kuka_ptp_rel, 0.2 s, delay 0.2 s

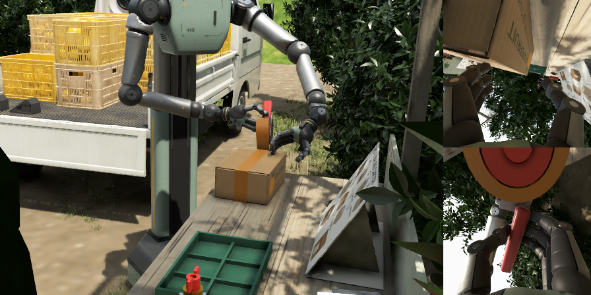R joints 2 18 -73 98 34 4 -153, 420 141 207, 77 64 1, -17 22 -96, 18, tips 0 -18 145, 23 25 148, 0 17 146, -23 10 145. L joints 61 25 -101 49 -7 40 -21, 676 49 136, 24 -86 -46, 92 35 -19, 90, tips 0 55 145, 23 -53 146, 0 -53 147, -23 -52 147. Torso joints 867. Base. Camera 2079 -1144 683, -81 52 -28, 54 84 3

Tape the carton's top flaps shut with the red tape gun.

R: PTP_REL {A1 -0.26, A2 2.23, A3 3.15, A4 3.52, A5 -2.40, A6 -1.70, A7 9.39}
R: GRIP(2.7)
L: GRIP(90.4)
